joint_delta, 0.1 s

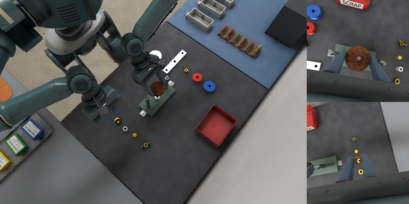R joints 90 59 -92 130 -120 79 75, 447 -209 161, 49 -1 -87, -1 -100 0, 21. L joints 105 9 -117 109 -115 68 108, 454 -10 109, 50 -1 -86, -1 -100 1, 57. Torso joints 428. Base. Camera 677 -271 864, -24 26 -94, 76 65 -2

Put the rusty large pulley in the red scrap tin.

R500499500499499500500490 L540516530503553514461490 B500500500
